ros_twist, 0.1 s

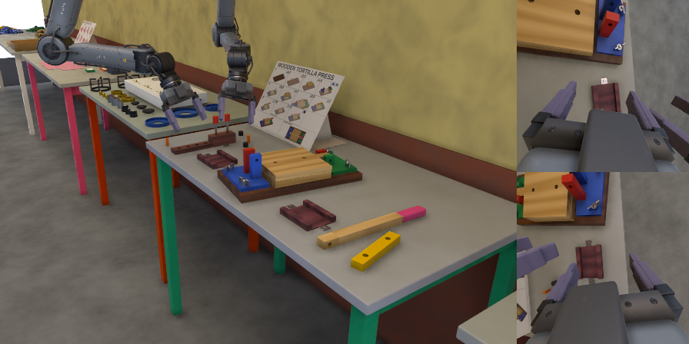R 265 -47 978, 47 21 -86, 9 -98 -19, 94. L 316 99 979, 41 -30 -86, -27 -94 20, 94. Base. Camera 1625 -666 1407, -78 50 -38, 55 84 0

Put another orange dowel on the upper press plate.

right_twist: {linear: {x: 0.000, y: 0.000, z: 0.000}, angular: {x: 0.00, y: 0.00, z: 0.00}}
right_gripper: {position: 0.094}
left_twist: {linear: {x: -0.100, y: 0.088, z: -0.008}, angular: {x: 0.17, y: 0.26, z: 0.17}}
left_gripper: {position: 0.054}
cmd_vel: {linear: {x: 0.000, y: 0.000}, angular: {z: 0.00}}
